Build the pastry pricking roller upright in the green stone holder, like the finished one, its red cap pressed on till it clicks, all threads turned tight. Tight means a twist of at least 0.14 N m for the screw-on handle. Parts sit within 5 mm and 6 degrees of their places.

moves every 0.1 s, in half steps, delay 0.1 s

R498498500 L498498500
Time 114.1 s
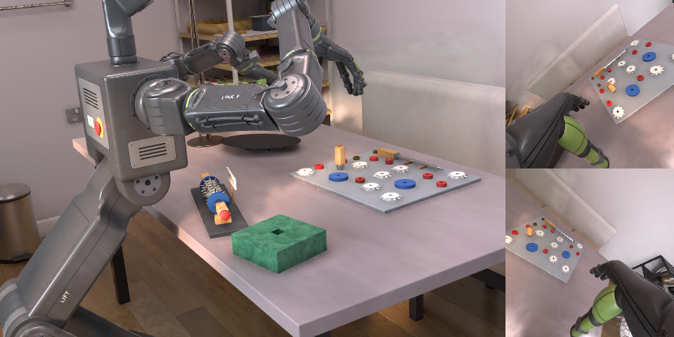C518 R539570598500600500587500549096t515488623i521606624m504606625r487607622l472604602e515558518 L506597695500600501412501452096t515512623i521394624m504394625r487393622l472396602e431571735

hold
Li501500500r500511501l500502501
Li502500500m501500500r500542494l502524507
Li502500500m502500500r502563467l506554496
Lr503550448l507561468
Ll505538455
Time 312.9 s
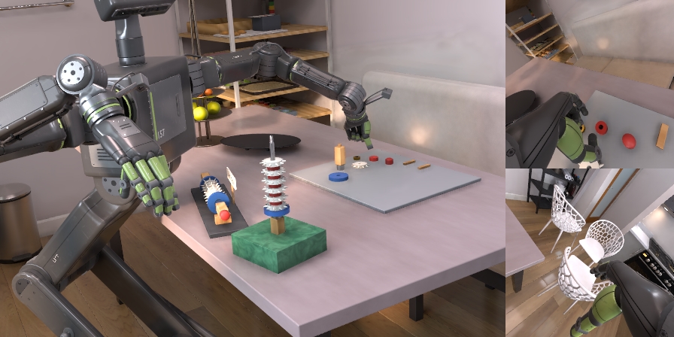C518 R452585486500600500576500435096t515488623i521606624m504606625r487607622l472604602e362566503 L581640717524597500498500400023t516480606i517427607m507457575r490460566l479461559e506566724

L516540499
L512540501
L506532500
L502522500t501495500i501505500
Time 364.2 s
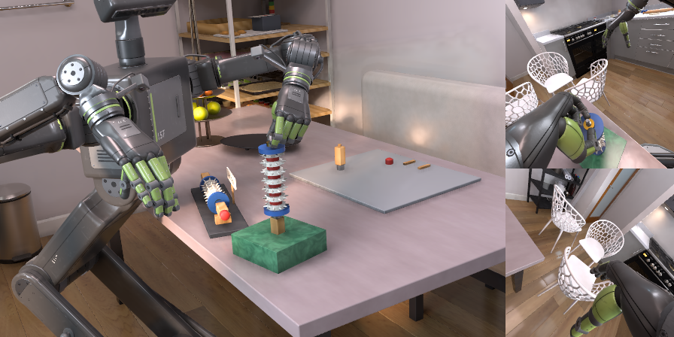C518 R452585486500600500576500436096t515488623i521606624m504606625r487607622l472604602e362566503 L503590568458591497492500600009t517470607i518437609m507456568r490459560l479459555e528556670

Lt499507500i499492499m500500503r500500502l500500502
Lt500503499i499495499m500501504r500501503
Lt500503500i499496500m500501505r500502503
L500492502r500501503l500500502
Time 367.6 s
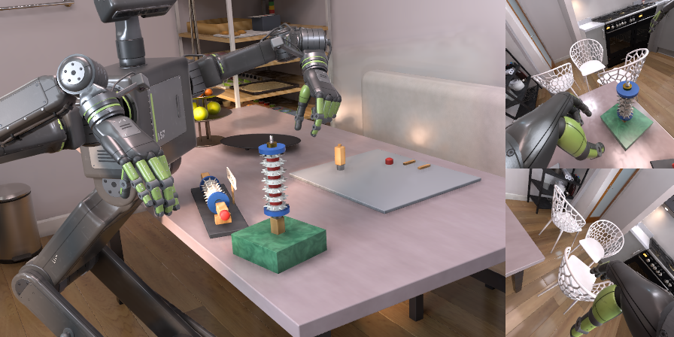C518 R452585486500600500576500436096t515488623i521606624m504606625r487607622l472604602e362566503 L526589598470594483450500587035t515490625i515423626m507457574r490460566l479461560e520553700

L530526626511438491500t500499500i500505499e432504600
L532524626511438491500t500496499i500508498m500500497r500499498l500499498e430514588
L532526626512440493500t500500499i500501500m500499500r500499500l500499500e433524576
L532526626512440495500t500495500i500503500m500500499r500500499l500500499e436528562
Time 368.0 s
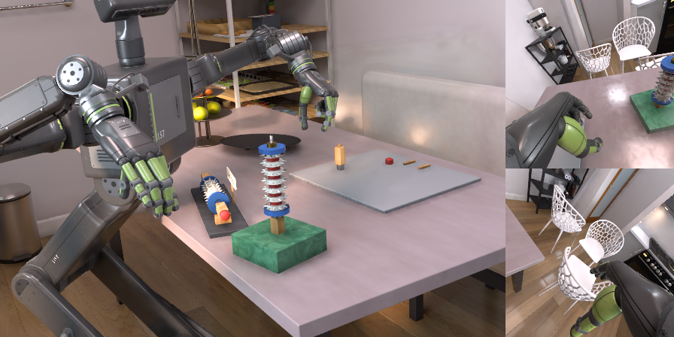C518 R451585486500600500576500435096t515488623i521606624m504606625r487607622l472604602e362566503 L534595628488597478414501551023t515482624i515431625m507457573r490459565l479460559e502556726

L534526626514438497500t500498501i500496501m500500502r500500501l500500501
L534526624514438497500
L534526624516438499500r500500501l500500501
L534528624516438501500
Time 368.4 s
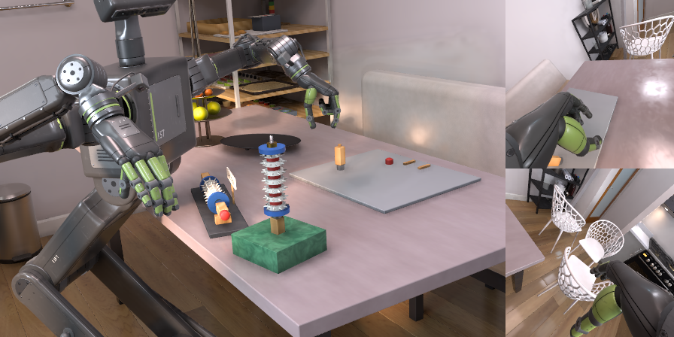C518 R451585486500600500576500436096t515488623i521606624m504606625r487607622l472604602e362566503 L541601655499599484400501508023t515480625i515427626m507457575r490460566l479461559e490562736

L536532625516436503500
L536538623516438505500
L536542621514438505500
L535544614514440505500
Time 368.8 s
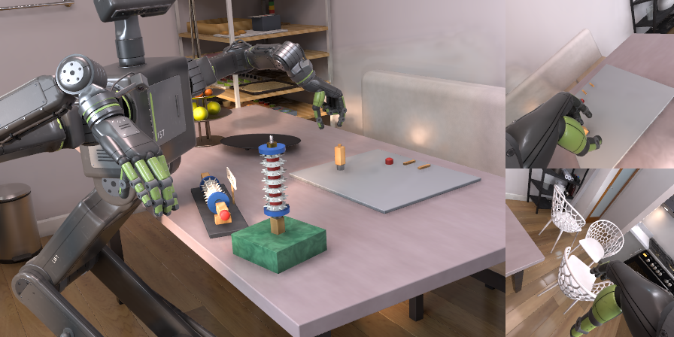C518 R451585486500600500576500435096t515488623i521606624m504606625r487607622l472604602e362566503 L549608681503600493407500463023t515480625i515427626m507457575r490460566l478461560e483566740

L532544602514446507500
L527540582510460507500
L520532561506476504500
L512520539504488502500
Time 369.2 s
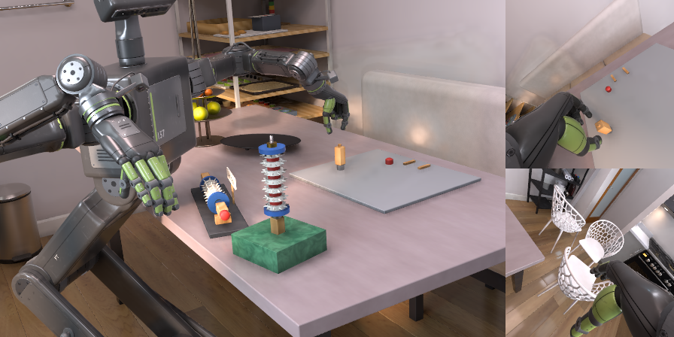C518 R451585486500600500576500435096t515488623i521606624m504606625r487607622l472604602e362566503 L554616698500600499421499438023t516480625i515427626m507457575r490460566l478461560e483567740

L507508520502496500500
L503502508
hold
hold
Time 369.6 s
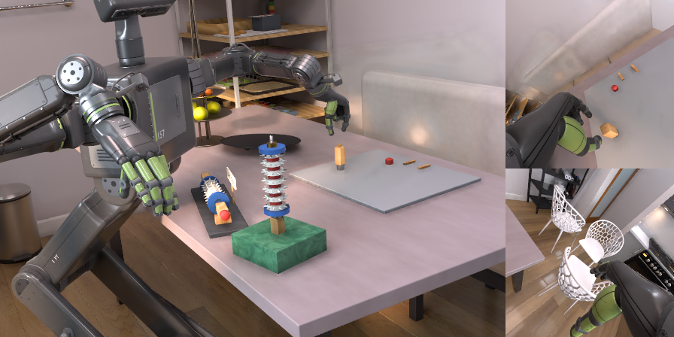C518 R451585487500600500576500435096t515488623i521606624m504606625r487607622l472604602e362566503 L555618702500600500423500436023t516480625i515427626m507457575r490460566l478461560e481568741

hold
hold
L502500498
L502502496
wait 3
L500504498
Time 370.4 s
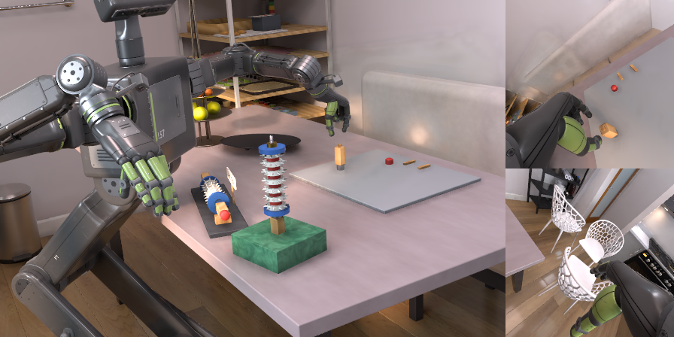C518 R451585487500600500576500436096t515488623i521606624m504606625r487607622l472604602e362566503 L555618701500600500423500436023t516480625i515427626m507457575r490460566l478461560e482567741

L502510498
L504526496500502500500
L506538494500504500500
L504546494500506500500
